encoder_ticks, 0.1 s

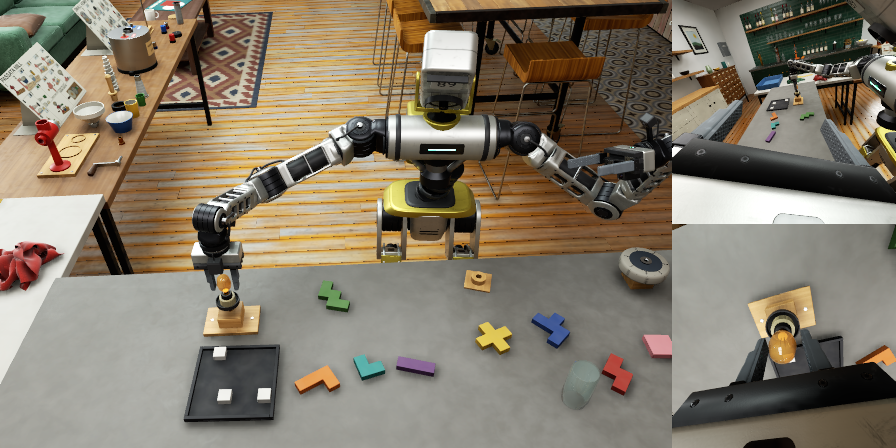R joints 66 58 -34 58 -122 111 164, 473 -542 143, 0 0 -100, -6 100 0, 46. L joints 28 53 31 108 -45 90 -52, 333 295 405, 24 -97 -7, -88 -19 -43, 110. Torso joints 408. Base. Camera 1375 -179 1088, -77 -7 -64, -7 100 -3
2796,2703,1664,2706,665,3314,3919,46,2363,2654,2401,3278,1535,3070,1454,110,408,0,0,2048

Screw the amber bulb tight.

2802,2708,1649,2705,677,3309,3790,46,2363,2654,2401,3278,1535,3071,1454,110,408,0,0,2048
